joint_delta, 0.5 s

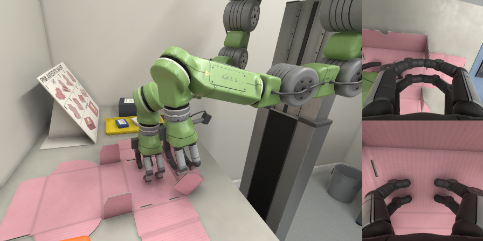R joints -23 5 55 29 34 -107 -33, 529 -11 1, 1 1 -100, 0 100 1, 42, tips 19 -29 131, 18 29 130, -18 31 131, -18 -31 130. L joints -10 -10 80 32 57 -142 -25, 483 121 100, -15 -1 -99, 0 100 -1, 0, tips 18 6 129, 18 -3 129, -18 -5 130, -18 5 129. Torso joints 775. Base. Camera 692 487 410, -44 -81 -39, -89 45 7

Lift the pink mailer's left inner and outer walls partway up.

R501503481496493517490510t499496503i500506504m500500502r500500503 L500499502499501499501500t500502500i500498500m500500499r500500499 T499 B500500500
